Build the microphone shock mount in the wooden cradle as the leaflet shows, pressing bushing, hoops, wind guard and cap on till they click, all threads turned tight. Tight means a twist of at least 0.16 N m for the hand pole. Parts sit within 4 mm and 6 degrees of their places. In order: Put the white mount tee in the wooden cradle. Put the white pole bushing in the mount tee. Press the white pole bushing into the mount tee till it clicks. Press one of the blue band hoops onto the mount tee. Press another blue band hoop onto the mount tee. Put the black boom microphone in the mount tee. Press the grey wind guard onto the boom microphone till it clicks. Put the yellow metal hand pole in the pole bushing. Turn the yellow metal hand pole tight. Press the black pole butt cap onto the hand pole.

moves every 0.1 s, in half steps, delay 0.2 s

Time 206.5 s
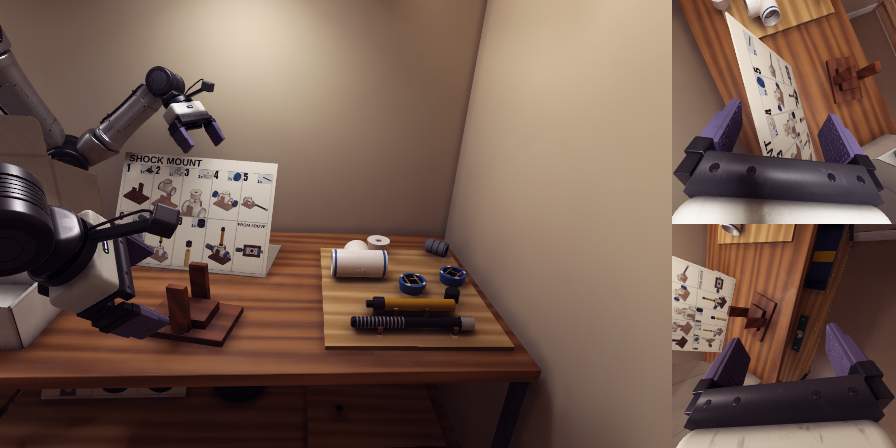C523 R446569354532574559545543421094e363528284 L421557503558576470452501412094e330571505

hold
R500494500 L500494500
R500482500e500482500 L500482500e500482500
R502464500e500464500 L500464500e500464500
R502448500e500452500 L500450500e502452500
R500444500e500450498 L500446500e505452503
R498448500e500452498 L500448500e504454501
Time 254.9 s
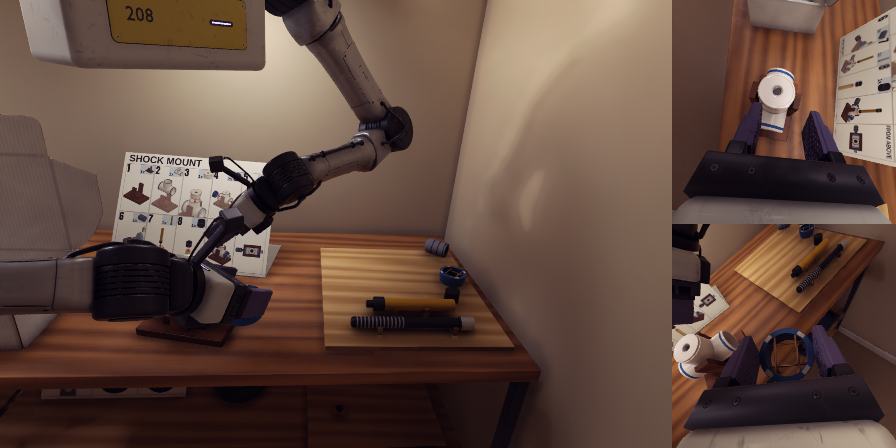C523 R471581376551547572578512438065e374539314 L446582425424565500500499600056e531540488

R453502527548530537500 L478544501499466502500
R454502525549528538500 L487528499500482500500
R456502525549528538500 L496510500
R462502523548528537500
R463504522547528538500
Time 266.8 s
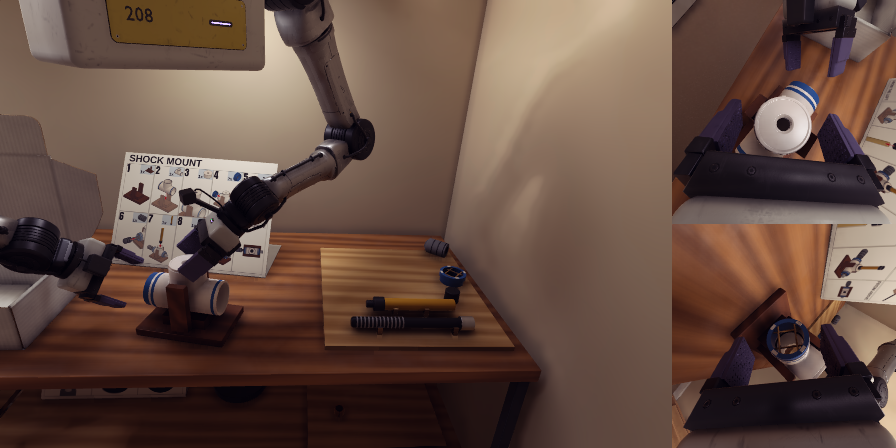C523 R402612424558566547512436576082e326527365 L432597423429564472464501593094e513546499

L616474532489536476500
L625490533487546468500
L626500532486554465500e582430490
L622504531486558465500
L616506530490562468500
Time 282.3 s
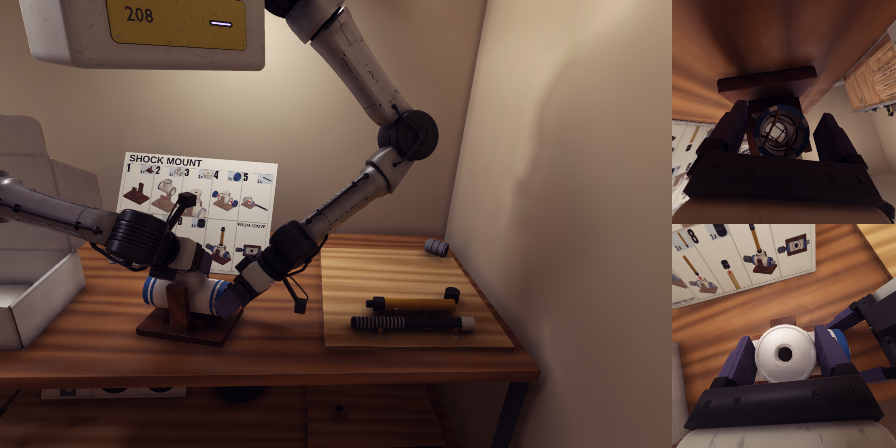C523 R432599426512565575599500484069e349544396 L453619418432571485484466407082e540537460

hold
L521486501
R500500500502500501500 L540472504
L549468505
R501500498502498501500 L543470506
L552466504500500496500
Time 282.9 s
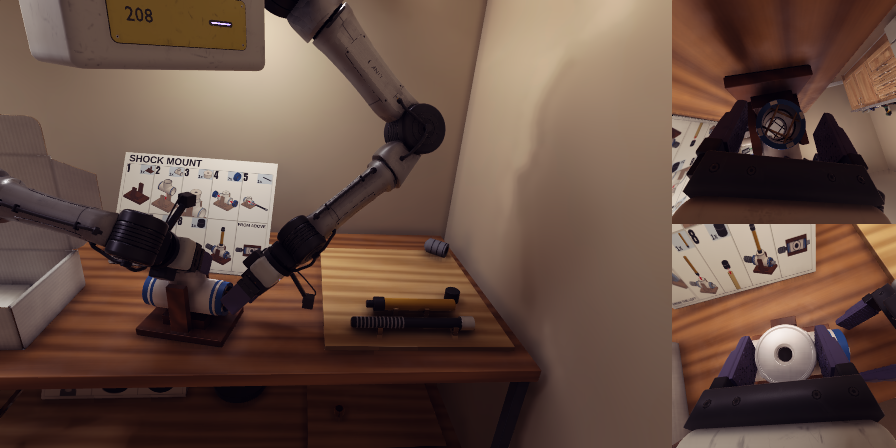C523 R432599426512564576599500484069e349544396 L458616419432571485485466407082e544534461

L573460503501498491496
L599462503503496483500
L617468502505496477491e538436552
L626474503505494473500e531438557
L627480504506492471492e527440547
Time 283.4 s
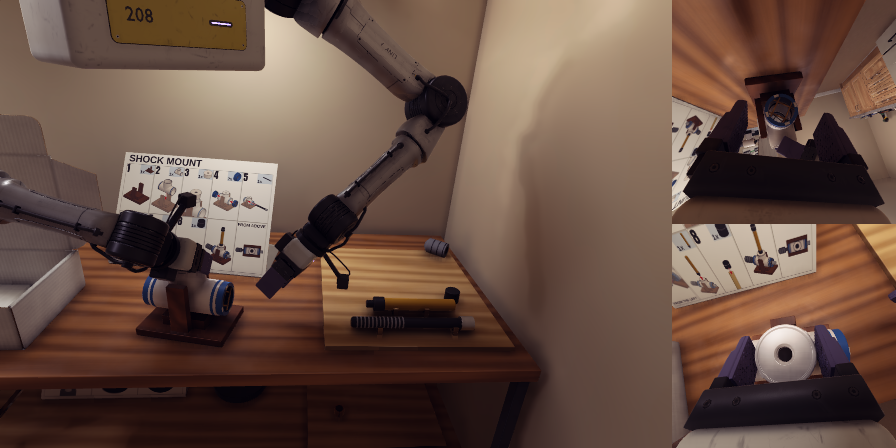C523 R432599426512564576599500485069e350544395 L477607420438577485483469407080e554521465

L631484501508490468500
L631486501509490466495
L633488503509488466500
L633492503509486463495
L634494504509486463500
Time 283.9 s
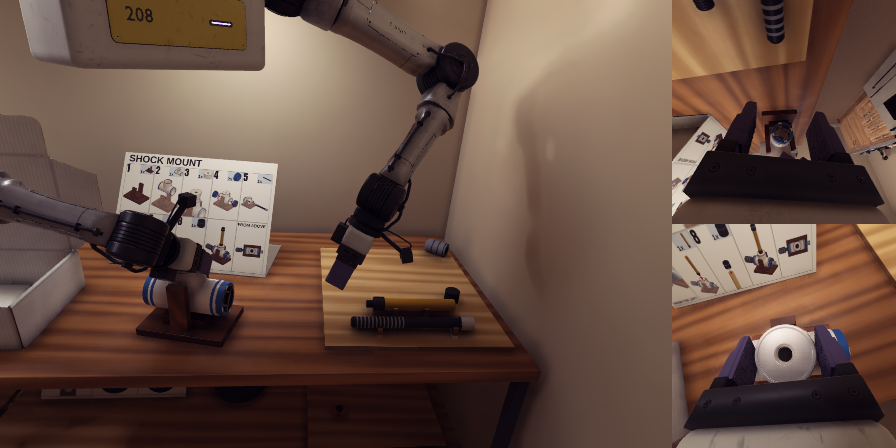C523 R432599426512564576599500485069e350544395 L510602421463592487484480403063e561506477

L633496505511484464497
L634500504511484467500
L633504503511482467500
L633510503510484469500
L627518504508484472500
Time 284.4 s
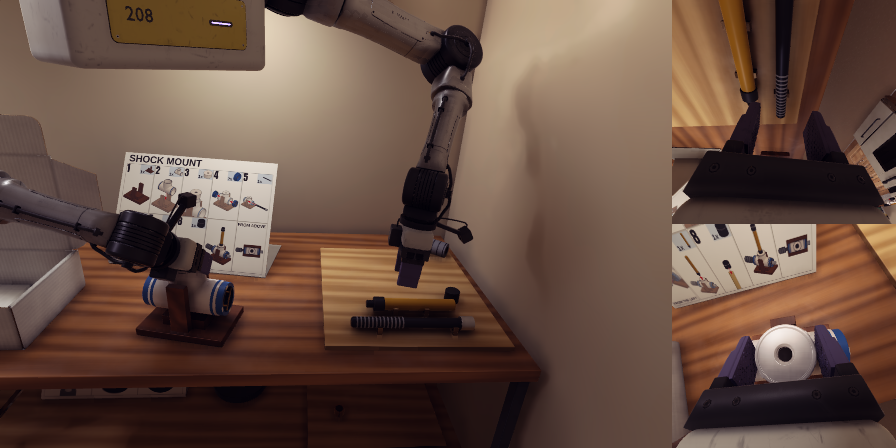C523 R432599426512564576599500485069e350544395 L544601422494600493493492401055e563498482

L618532503508486476500
L602544502505488480500e501520461
L570552501504492486500
L541552502
L516534501501498498500
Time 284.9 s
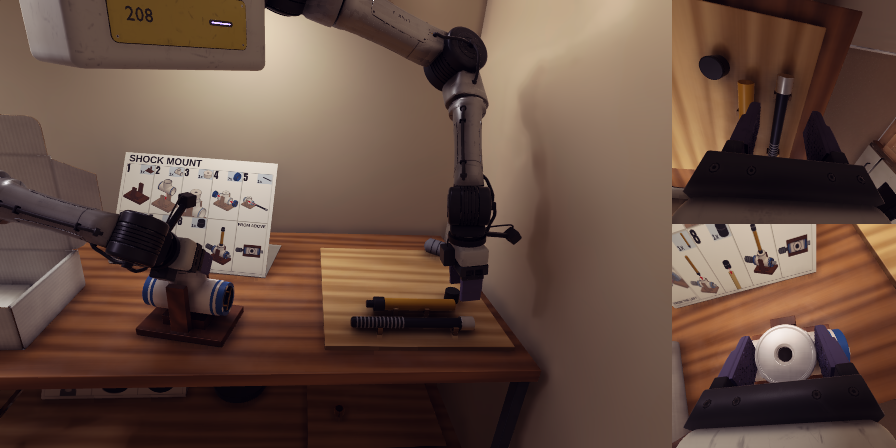C523 R432599426512564576599500485069e350544395 L574608423515599500504499400055e563499476

L504514500
hold
hold
L498500499
L498502499
L501514498
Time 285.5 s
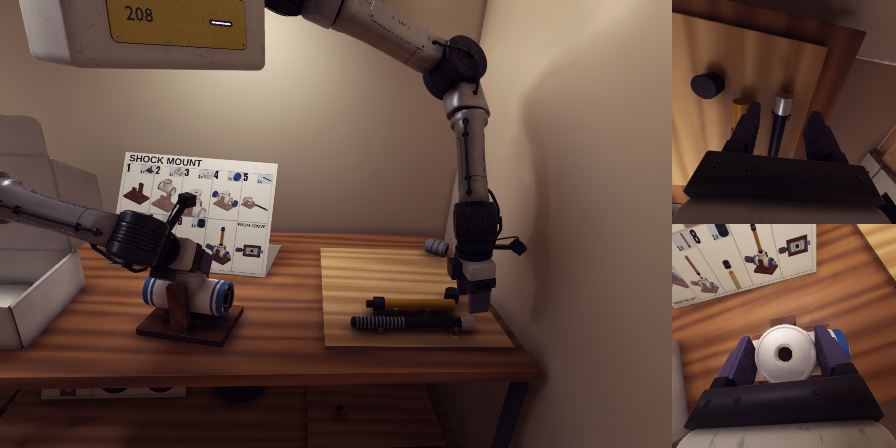C523 R432599426512564576599500485069e350544395 L578613423517599501506500400055e563503472

L503530499
L504542500
L504548500
L506548499
L506546499
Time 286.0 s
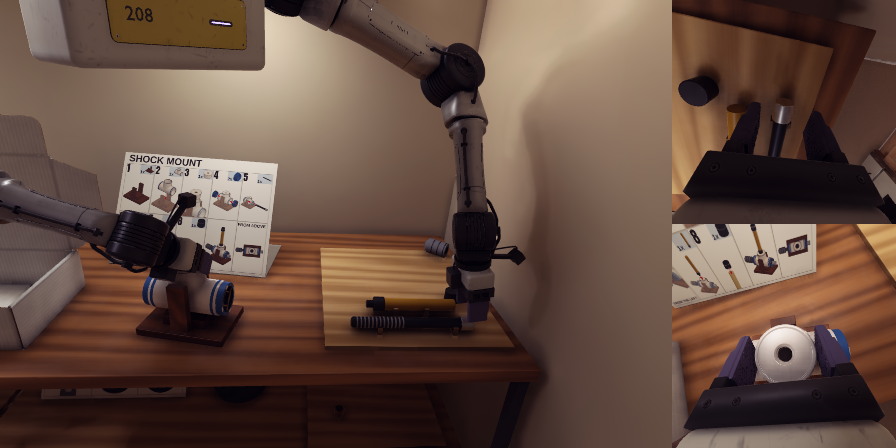C523 R432599426512564576599500485069e350544395 L578620423517599501506500400055e561507469

L504536500
L503526499
L502514501499500497500
hold
L500500500
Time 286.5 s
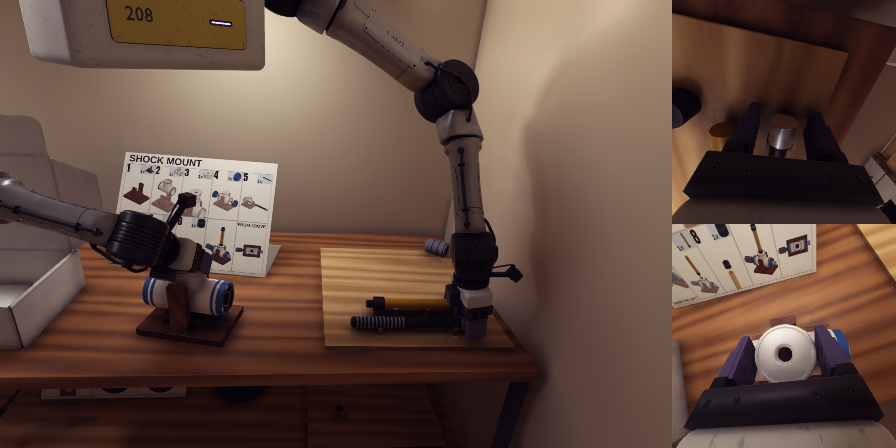C523 R432599426512564576599500485069e350544395 L579629423517599501506500400055e558514464

L500500500500500500460
L500500500500500500460
L500500500500500500460
hold
L500500500500500500460
L500500500500500500460
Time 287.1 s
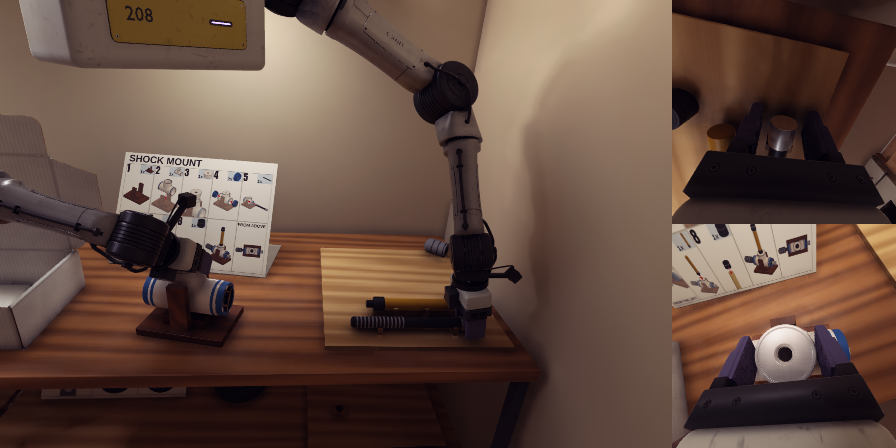C523 R432599426512564576599500485069e350544395 L579630423518598501506500400045e558515464

hold
hold
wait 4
L500476500
L500450500
L493416496498502496500
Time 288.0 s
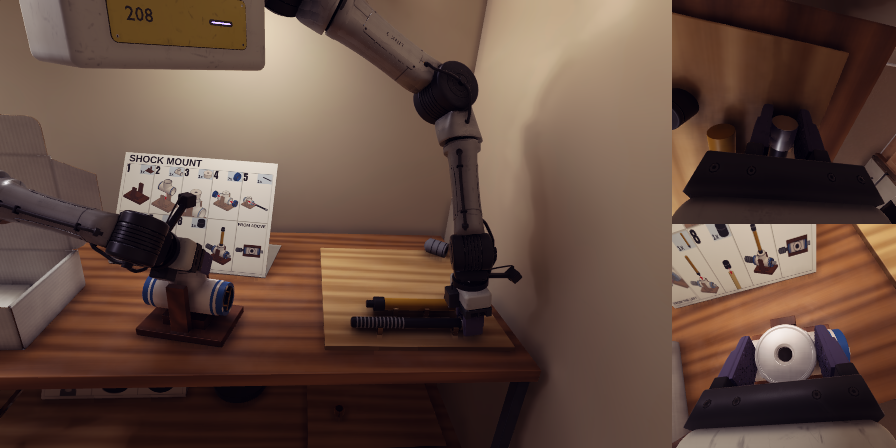C523 R432599426512564576599500485069e350544395 L579630423518598501506500400028e558515464

L478398493494502491500e523434557
L456392487484502481500
L437400480474504474500
L418422473462506474500
L410444467452508479500
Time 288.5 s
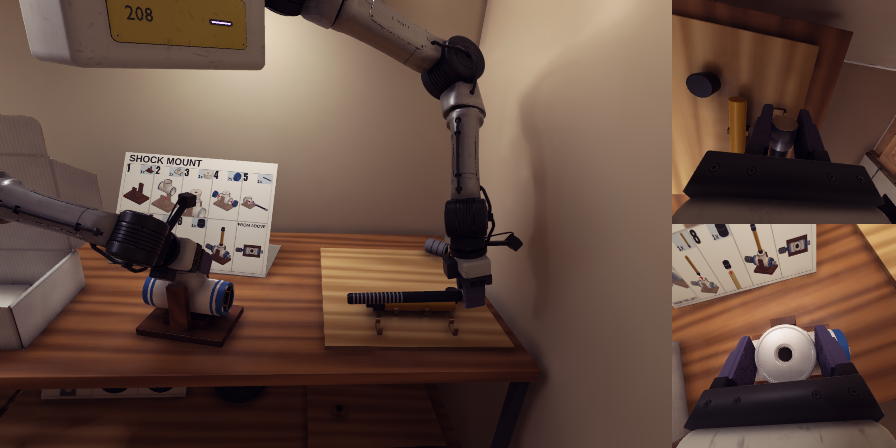C523 R432599426512564576599500485069e350544395 L575609422526597496504494400028e562502476

L403472466445510487500
L402494468444512496500
L406516472444516503500
L413530474447518509500
L418542480451520514500e456558522
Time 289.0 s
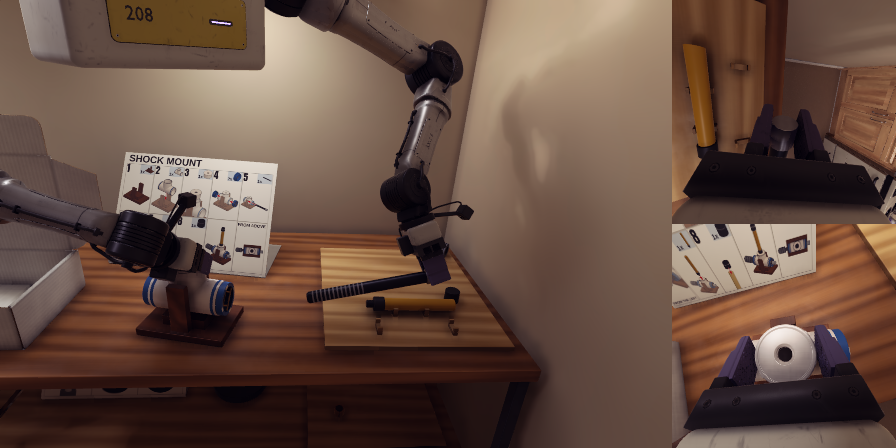C523 R432599426512564576599500485069e350544395 L553597414539581457494456411028e556506492

L425544484456520517500
L434546489465520518500
L436548493472518518500
L442548495478516517500
L444546498483514516500
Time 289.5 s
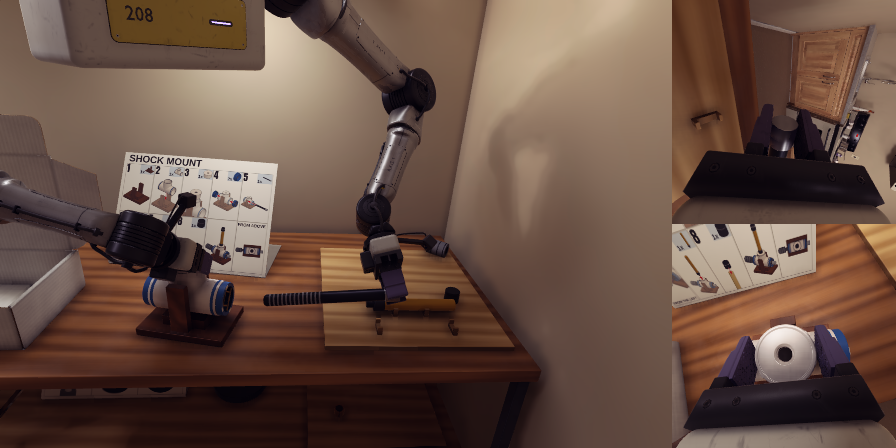C523 R432599426512564576599500485069e350544395 L534606408522560423489423437028e544520498

L451540500488512511500
L457532501490508508500
L474520500
L490508501
L500500500501500503500
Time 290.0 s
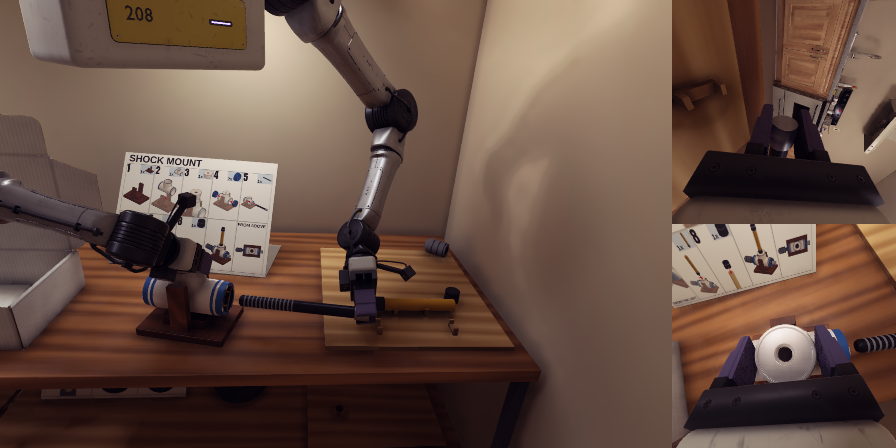C523 R432599426512564576599500485069e350544395 L521616407507549413491414450028e536531497

hold
hold
L493498500
L486498500
L482498503
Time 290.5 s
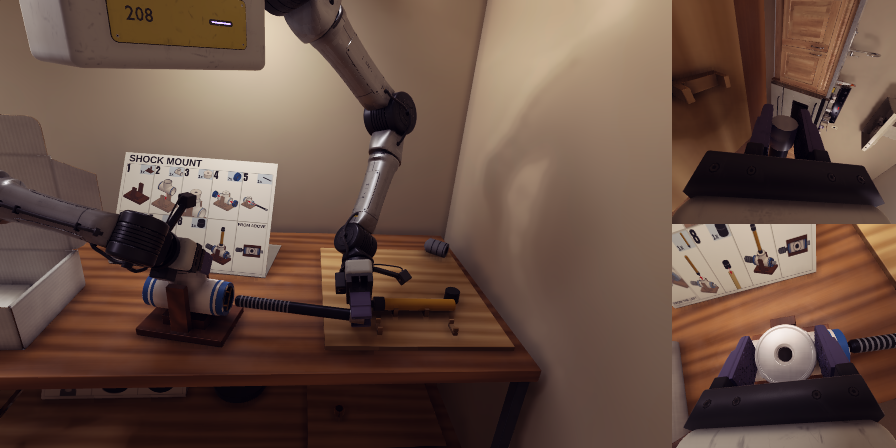C523 R432599426512564576599500485069e350544395 L520617408506549413493413451028e535532496

L483498501
L483498501
L482498503
L481500504
L482500503
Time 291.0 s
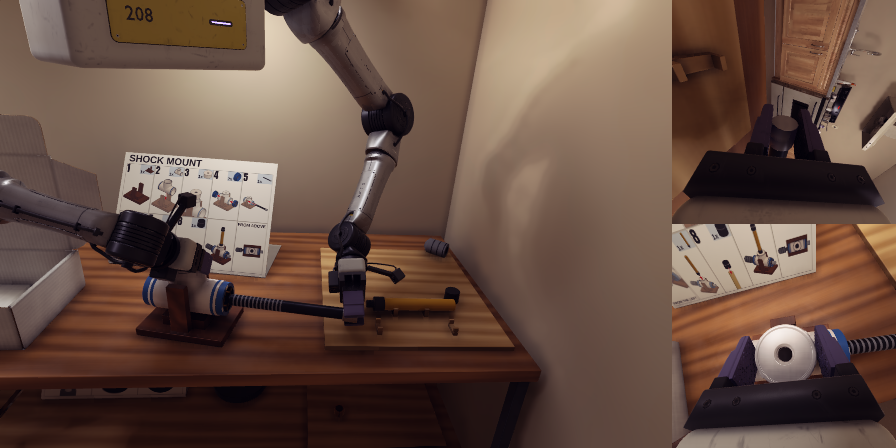C523 R432599426512564576599500485069e350544395 L516617408506549413492413451028e534532497

L483500501
L487498502
hold
hold
L500500500
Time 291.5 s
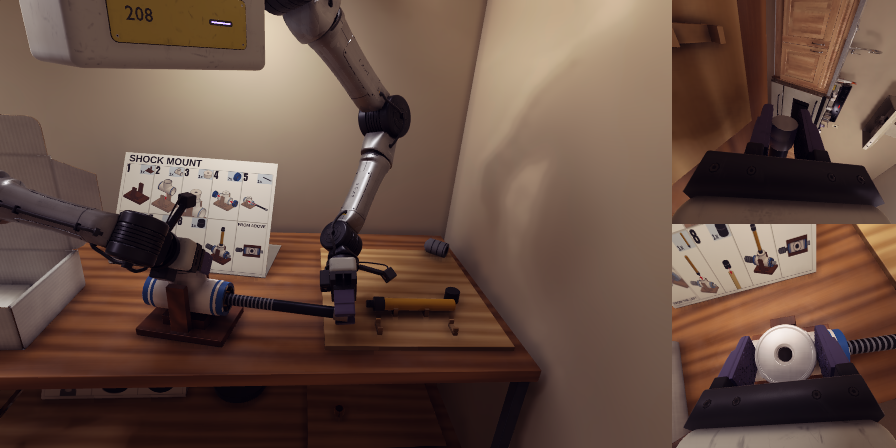C523 R432599426512564576599500485069e350544395 L511617408506549413492413451028e532533498

hold
L496500500
L475500503e496506500
L448500508e486512500
L427500511
L417500512
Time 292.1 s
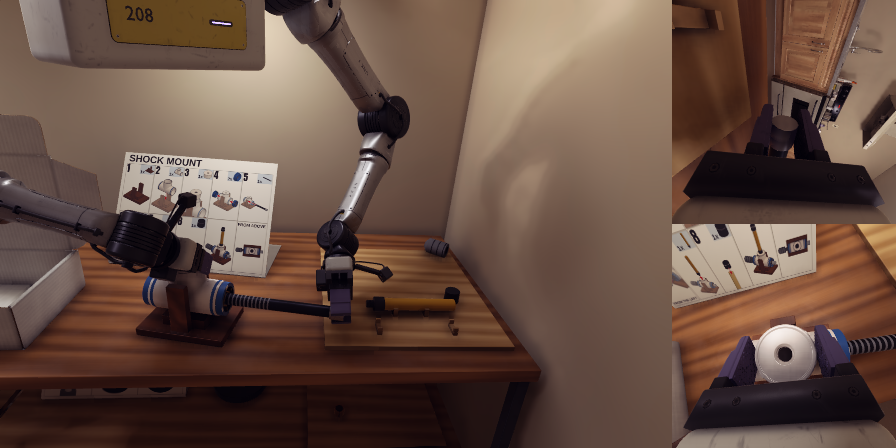C523 R432599426512564576599500485069e350544395 L508617409506549413492413451028e532534498

L416500514
L414500513
L419500513
L427500511
L444500510
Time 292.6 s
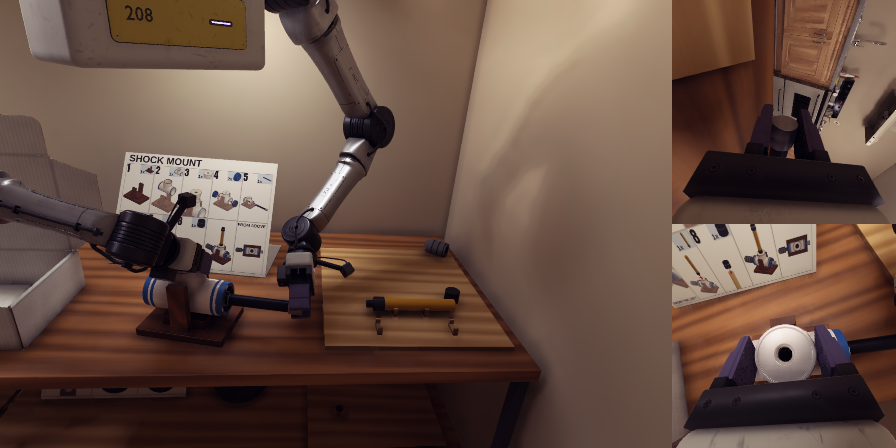C523 R432599426512564576599500485069e350544395 L487617412506549413492413451028e524539500

L458500507e483512497
L466500505
L467500503
L458500507
L448500508
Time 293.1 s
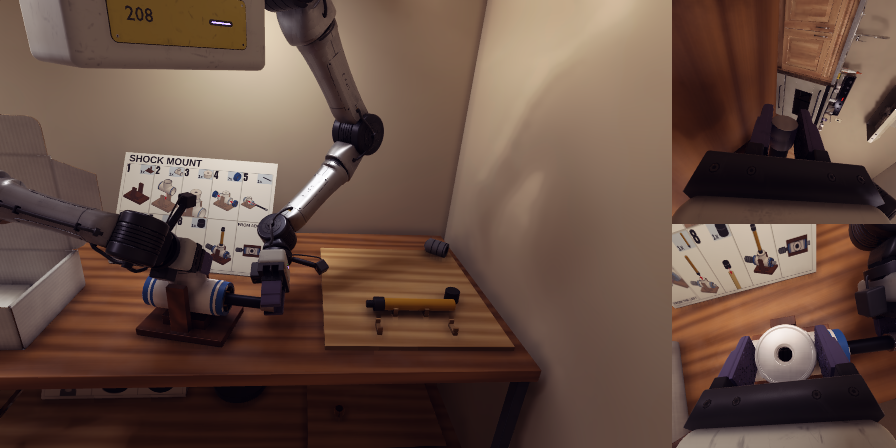C523 R432599426512564576599500485069e350544395 L475617414506549413492413451028e517543500

L445500508
L448500508
L455500508
L465500507
L482498503
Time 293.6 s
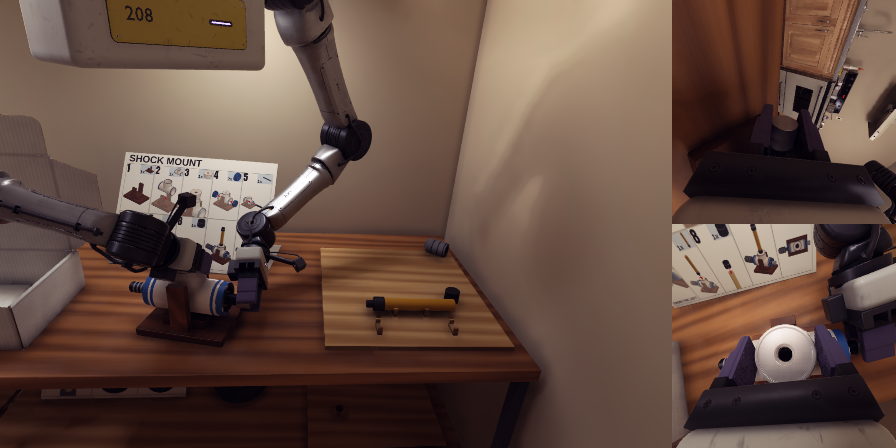C523 R432599426512564576599500485069e350544395 L462617416506549413492413451028e510547500

hold
hold
L497500501500500500517
hold
hold
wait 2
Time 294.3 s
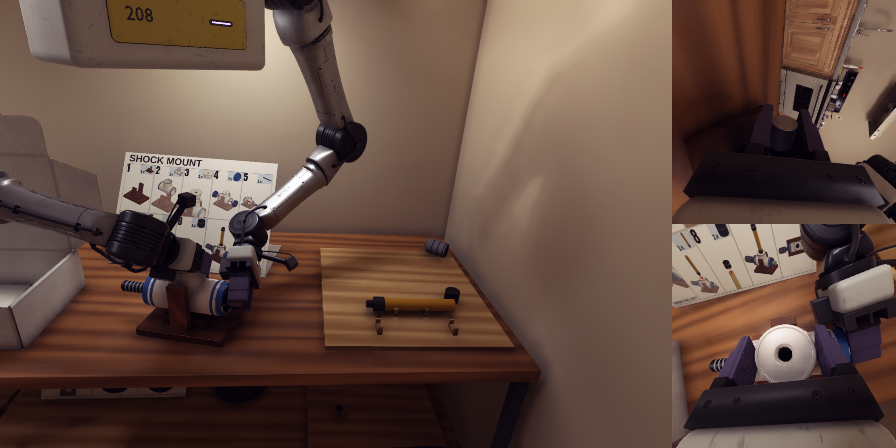C523 R432599426512564576599500485069e350544395 L459617416506549413492413451028e507548500

hold
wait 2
L507488519
L518474539
L540458560504498505500e549452547
L561448564506498513503e567432551
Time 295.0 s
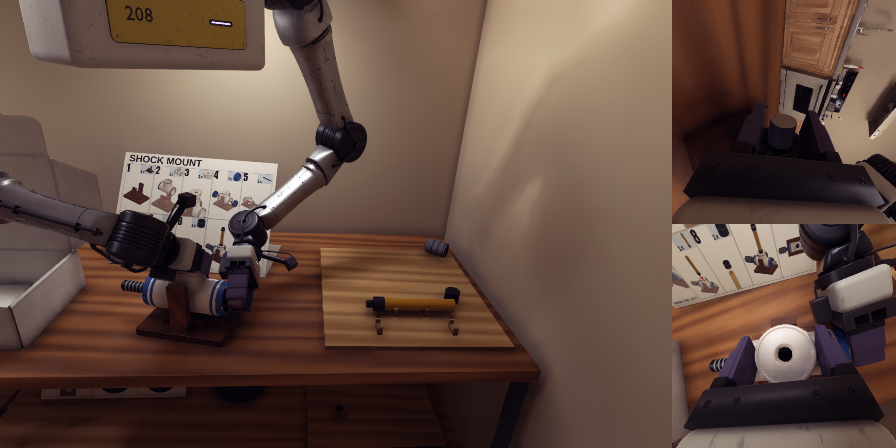C523 R432599426512564576599500485069e350544395 L459616417506549413493413451045e507547501

L586448566511496524500e581412555
L601454568519492533505e584396555
L614462566525486539500e583388549
L617468566527480543503e572382543
L616476567532472543500
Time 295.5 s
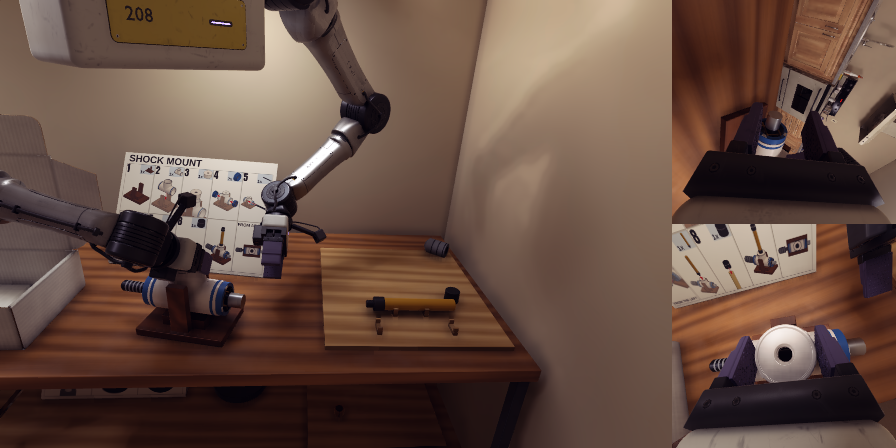C523 R432599426512564576599500485069e350544395 L476605433500557418507418443050e524529514

L615478569536466544500
L610484569537460542500
L603486566538456538505
L590490560535456531500
L581492555531456526500
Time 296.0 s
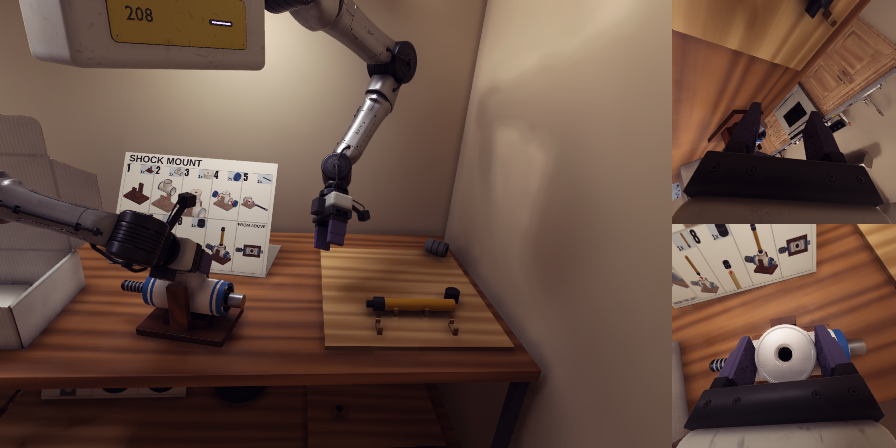C523 R432599426512564576599500485069e350544395 L505598451493577436551448432053e538500524

L571496549526456523500
L566498546525458520505
L560498544523460516500
L557498540522460514500
L558500543522456514500
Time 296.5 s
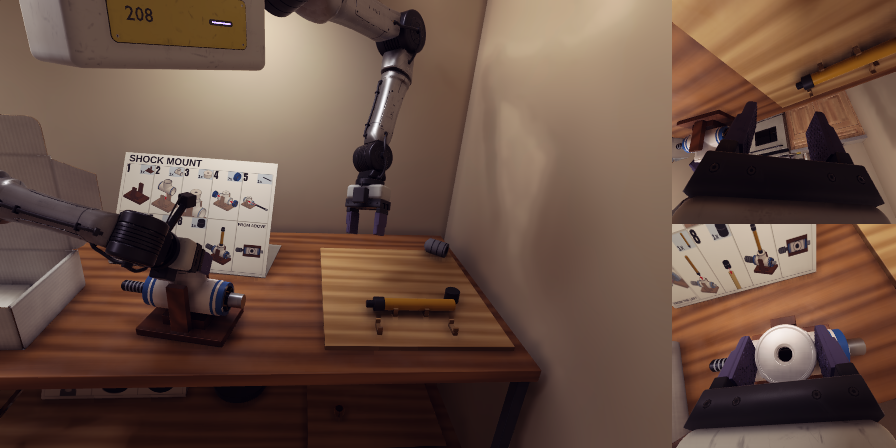C523 R432599426512564576599500485069e350544395 L525596465494590456584480449063e541485526

L563500546522452514503
L569502552522446514500
L572504554523442512500
L577504558523438512500
L580506561521434511500
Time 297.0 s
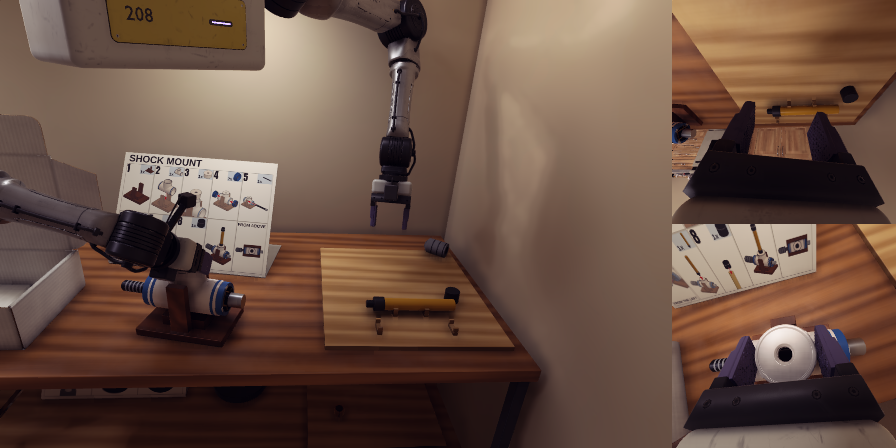C523 R432599426512564576599500485069e350544395 L541596477497596472599498484066e541479527

L582510565521432508500
L584514569519430507500
L588518571517430506500
L589526577516430505500
L586540574515436502500e527540465
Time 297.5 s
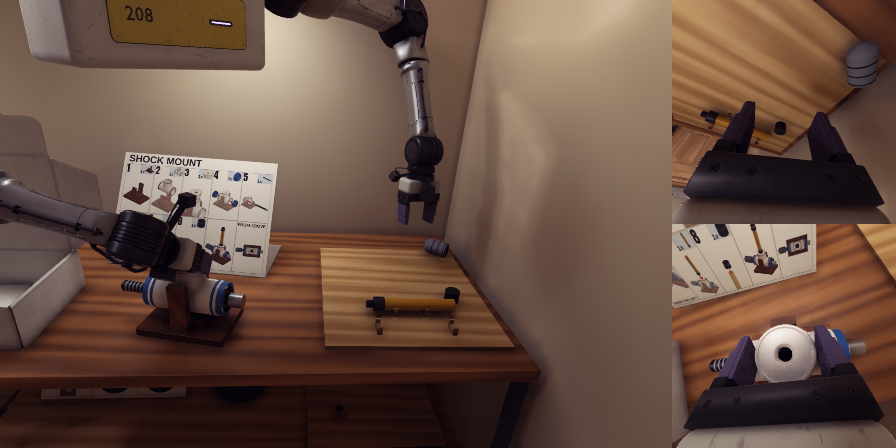C523 R432599426512564576599500485069e350544395 L561598493500599489591505541066e541479527

L577550569512444500500
L558554548507462500500
L530552531504482500500
L510536514
L503514507
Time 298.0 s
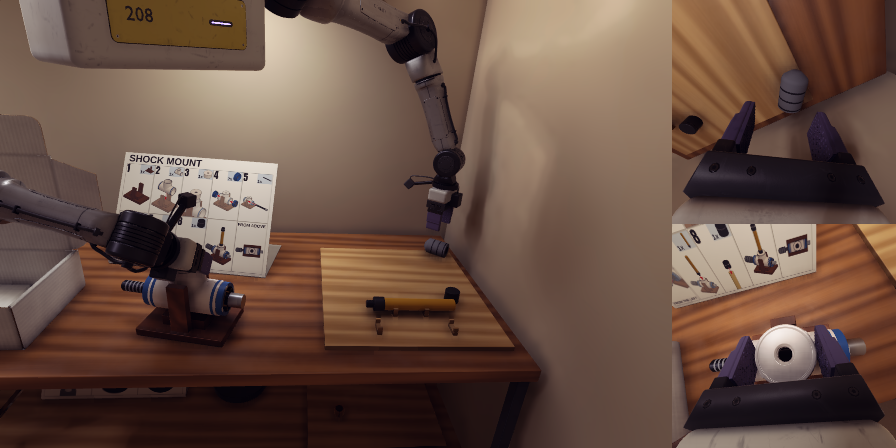C523 R432599426512564576599500485069e350544395 L581608510499600500558501581066e547488519

hold
hold
L501516498500500500500
L500530500
L499544497
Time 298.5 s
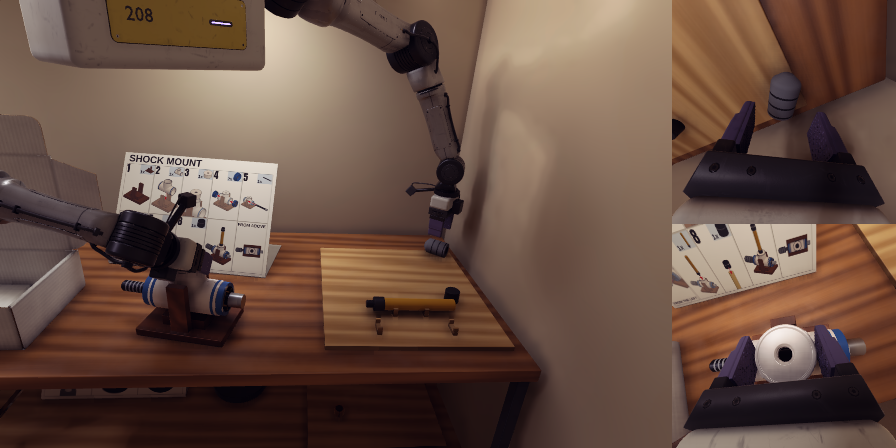C523 R432599426512564576599500485069e350544395 L582613512499600501557500582066e547493516

L502548501
L502550501
L500546500
L501538498
L501528498
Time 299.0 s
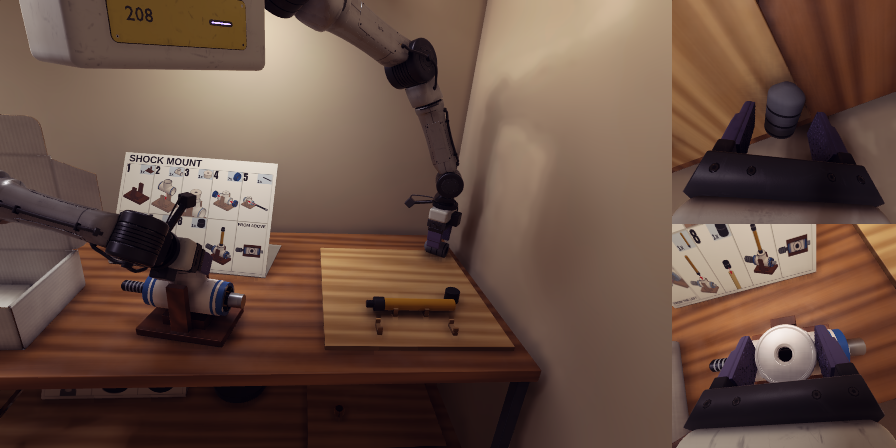C523 R432599426512564576599500485069e350544395 L583623512499600501557500582066e547504511

L502516501
hold
L500500500
L501498498498500499460
L500500500498500499460
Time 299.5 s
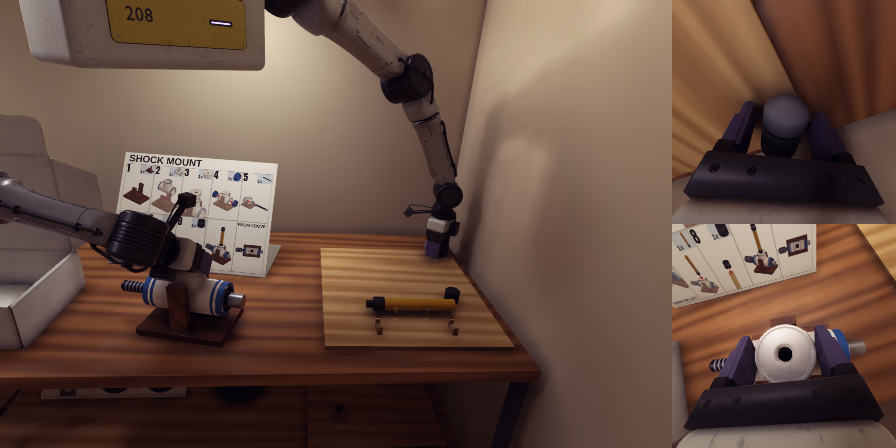C523 R432599426512564576599500485069e350544395 L583629512499600501557500582066e545511508

L500500500500500500460
hold
hold
L500500500500500500460
L500500500500500500460
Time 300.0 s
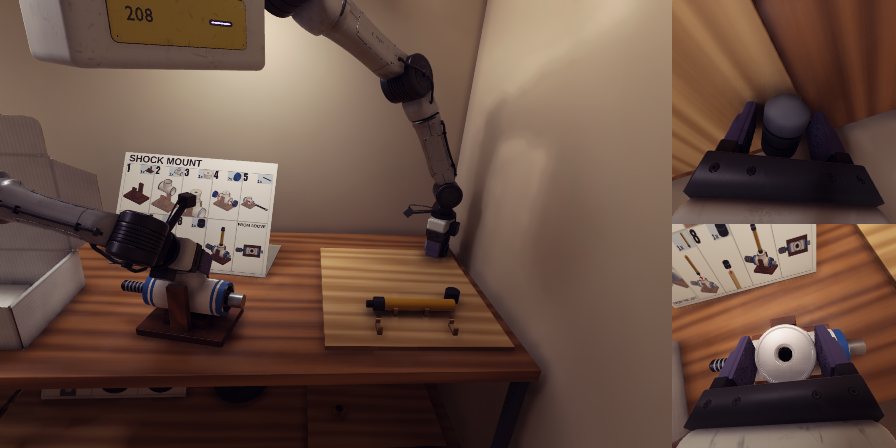C523 R432599426512564576599500485069e350544395 L583629512500600500557500582058e545511508

L500500500500500500490
L500500500500500500490
L500500500500500500490
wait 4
R500500500500500500524 L500480500
L497458498
L483434494501498506500e520420529
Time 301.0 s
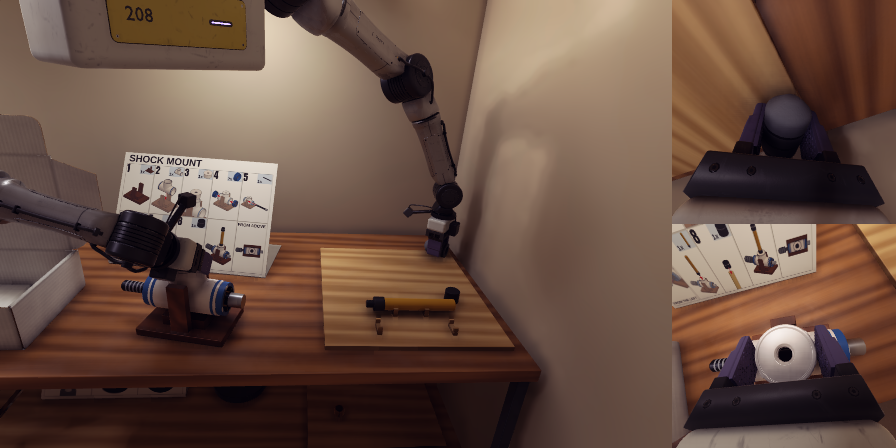C523 R432599426512564576599500485069e350544395 L583629512500600500557500582042e545511508

L456424484502498513500
L428414476504496519500
L408412471507494526500
R499496494 L396416466510494530500
R497488486500500500494 L393422464512494533500
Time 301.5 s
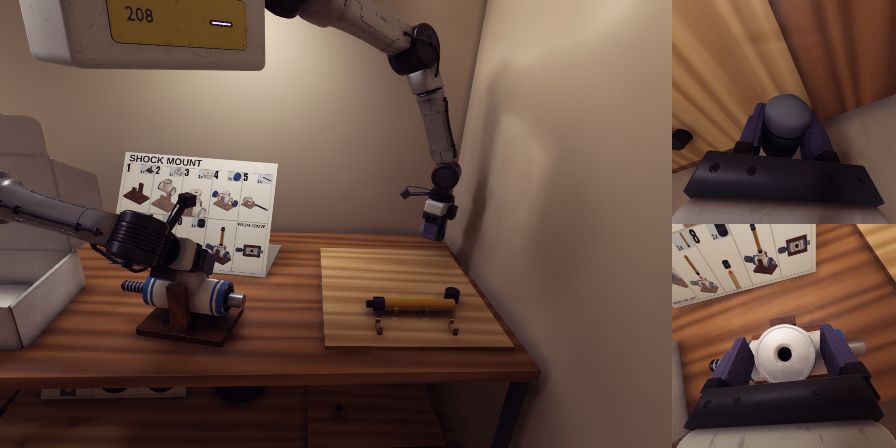C523 R432599426512564576599500485085e350544395 L575613509493600502555502583042e548492516

R496474469 L388426464517494534500
R494460456500498500486 L387430462519494533500
R502440452500492493500 L383436460523496531500
R515424457497482482483 L381440461526498530500
R532424468496470469500 L379444460528500527500
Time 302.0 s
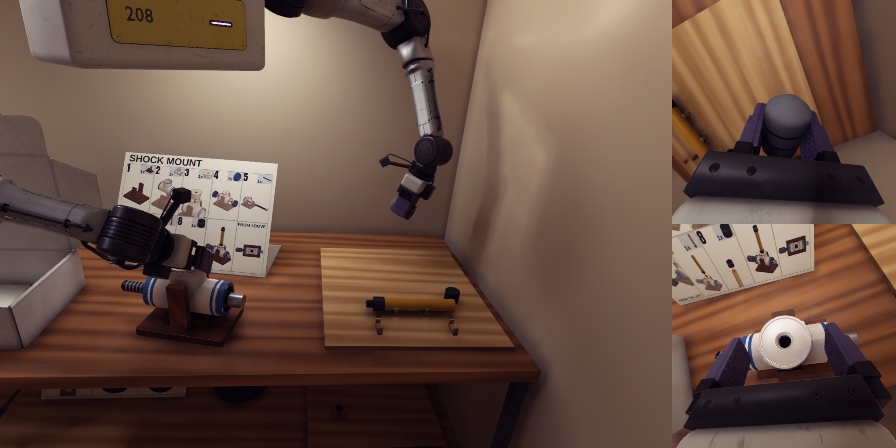C523 R432594420511564576599500485087e348544392 L548593500467593513549506587042e542478526

R547438477495458459492 L379448460530502523500
R556464483494452454500 L379454460532504520500
R559486485494452454491 L379460460534506517500
R554512489492452455500 L377466459533508511500e541552441
R549526490492454460500 L385472461530510505500e542564429
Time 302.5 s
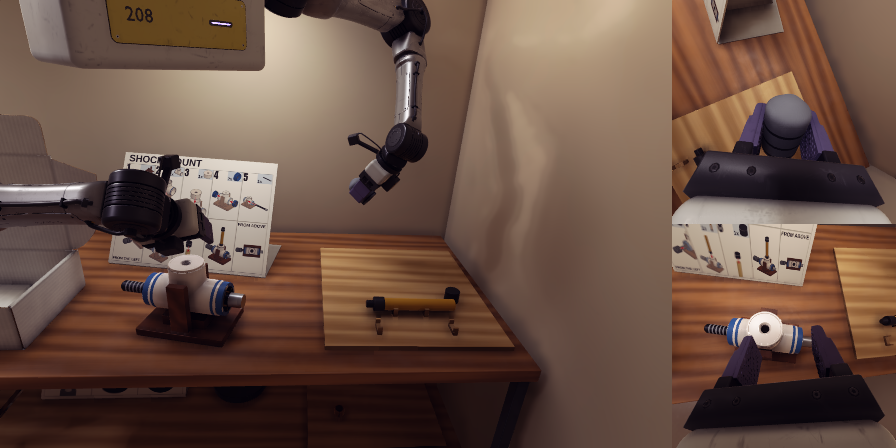C523 R440579413508564576595472513062e355551380 L517580489449579534549495587042e543479525

R529522495495470474500 L429482474520508503500e523548455
R511508497 L470494491e499530490
L494498501e489510510
Le486508515
L501500498e486508515
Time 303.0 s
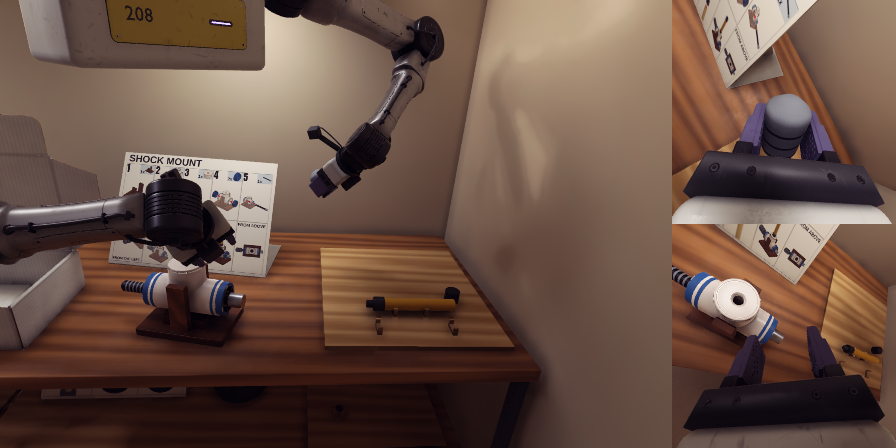C523 R450582411503566575575449542053e367557370 L495574482447567552555480581042e549491514

Le486510515
R500500500500500500496
R508514498496488491500 L471496489507504497500e493534493
R523534498494468475500 L424492474516508493500e496580457
R528554496490454463500 L387492458521512489500
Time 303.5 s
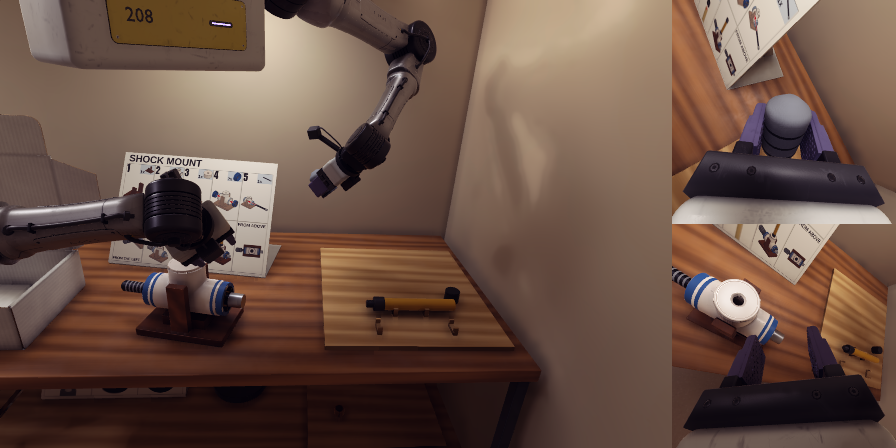C523 R450582411503566575576450541053e367557370 L495574482447567552555480581042e546493517

R528562496490450459500 L379494453520516487500
R523568500491450461500 L380498454516514482500
R521572501490452463500 L379504456511512479500
R517570506490460470500 L380512454506510475500
R511564509494470480500 L381518452501510472500
